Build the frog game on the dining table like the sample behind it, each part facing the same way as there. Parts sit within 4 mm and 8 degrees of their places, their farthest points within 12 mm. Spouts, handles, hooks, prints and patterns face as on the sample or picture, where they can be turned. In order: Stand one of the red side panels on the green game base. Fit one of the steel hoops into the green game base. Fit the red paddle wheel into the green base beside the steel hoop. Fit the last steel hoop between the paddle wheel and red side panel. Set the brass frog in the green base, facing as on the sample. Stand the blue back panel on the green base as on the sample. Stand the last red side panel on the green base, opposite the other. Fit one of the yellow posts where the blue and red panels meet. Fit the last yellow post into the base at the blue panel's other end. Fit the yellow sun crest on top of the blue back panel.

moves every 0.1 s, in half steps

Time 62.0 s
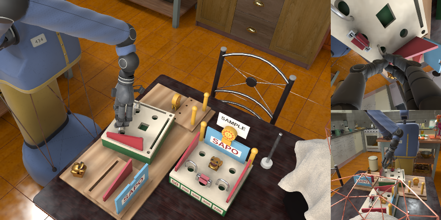C548 R464748455484593468541477412000t500496674i515505677m485506677e402605435

hold
Rt500508496i500491496m500492497
hold
Rt500509495i500490495m500491496
Rt500510495i500489495
Rm500490496
Rt500511494i500488494m500490495
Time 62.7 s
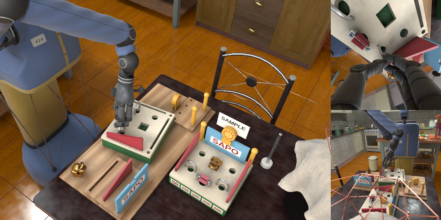C548 R464748455484593468541476412000t500496674i515505677m485505677e402605435

Rt500507496i500493496m500495497e503500505
R500498503t500487501i500512501m500513501
Rt500468503i500530502m500531502
Rt500461504i500538502m500537502
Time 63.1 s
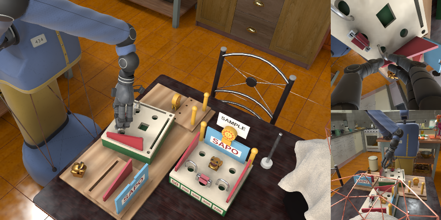C548 R464748455484593468541476412024t500476676i515522679m485524678e402604436

Rt500469501i500529500m500530500
Rt500482499i500518499m500517499
R500496503t500492499
R499492504m500503500
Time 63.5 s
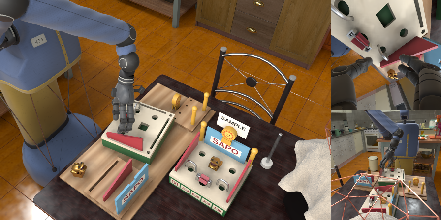C548 R464748455484593468541476412071t500452676i515546678m485546678e402604436

R494488500500502497500
R485484490502508494500
R472482477504514493500
R457484461506518490500
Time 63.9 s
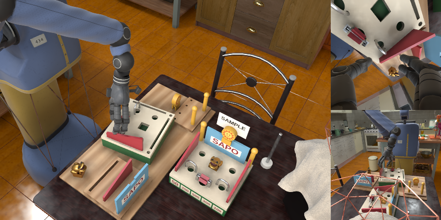C548 R460745451486595471533476409072t500452676i515547678m485547678e395603432

R446488452507524488500
R440492444509528486500e397516421
R438498443510528488500e393522423
R437500442510530488500e387528423
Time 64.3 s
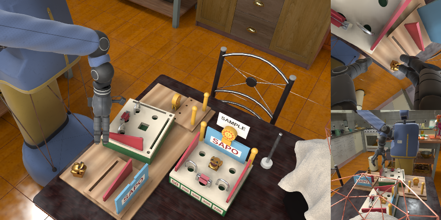C548 R446745438491598481511482402072t500452676i515547678m485547678e372606415

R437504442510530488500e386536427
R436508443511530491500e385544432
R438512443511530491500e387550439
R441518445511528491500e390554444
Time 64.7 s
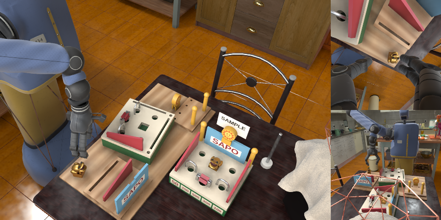C548 R432748425496600491487490401072t500452676i515547678m485547678e346615400

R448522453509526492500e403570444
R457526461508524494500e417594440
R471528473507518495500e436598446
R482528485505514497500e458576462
